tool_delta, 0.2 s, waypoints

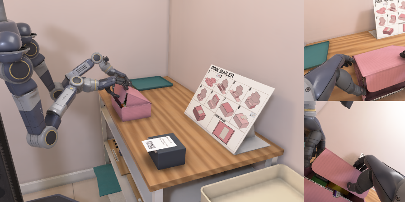R -162 436 1207, 65 72 26, 66 -70 27, 48, tips 15 15 124, 21 78 125, 4 78 125, -13 78 121, -27 80 109. L -176 480 1356, 19 88 -43, -90 -2 -43, 88, tips 20 5 124, 22 -98 126, 4 -98 126, -12 -99 122, -28 -99 105. Base. Camera 1419, 0 38 93, 100 0 0

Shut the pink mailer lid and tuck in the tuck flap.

R499485512487499501498t500502500i500499500m500499500r500500500l500500500 L497501512499499500497t496497500i499500500m500499500r500500500l500500500 B500500500
